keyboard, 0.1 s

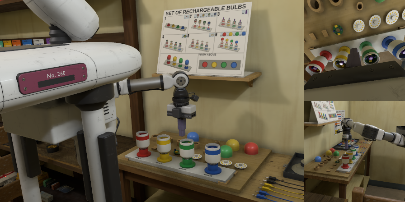R 97 433 1203, -1 100 -1, 81 0 -59, 0. Base. Camera 1378, -2 23 97, 100 6 0

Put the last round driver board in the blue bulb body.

> a3 f15 w19 z2
